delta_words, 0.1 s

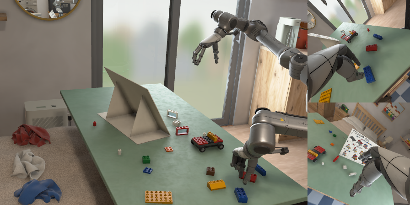R 299 415 1777, 0 100 0, -93 0 -37, 104, tips 9 -10 133, 25 112 135, 6 113 135, -11 113 131. L 358 664 1090, -1 100 1, 15 1 -99, 13, tips 15 -30 134, 16 -72 135, 7 -47 80, -11 -44 71. Base. Camera 749, 2 34 94, 100 -6 0

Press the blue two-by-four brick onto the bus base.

R right 0 L right 1 down 2 near 14 tipnear 1 cw 4 tipright 1 close 1t500500500i500500500m499500500r500500499 B500500500
